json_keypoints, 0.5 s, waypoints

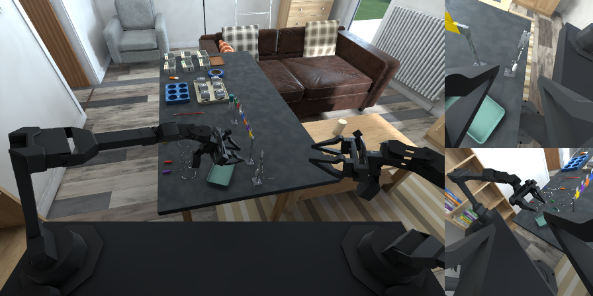R 224 -235 322, 35 89 -29, 88 -41 -22, 66. L 351 -57 180, 10 -78 -62, -98 -18 7, 53. Camera -127 0 708, 69 0 -72, 0 -100 0
{"right": {"points": [182.1, -342.1, 356.4, 185.6, -217.2, 331.1, 261.6, -252.8, 312.2]}, "left": {"points": [338.7, 36.7, 253.8, 314.8, -63.3, 182.0, 386.4, -50.4, 177.1]}}

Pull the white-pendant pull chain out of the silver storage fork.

{"right": {"points": [182.1, -342.1, 356.5, 185.7, -217.2, 331.2, 261.6, -252.8, 312.2]}, "left": {"points": [344.2, 3.3, 241.5, 323.2, -94.9, 166.4, 394.9, -81.5, 164.2]}}
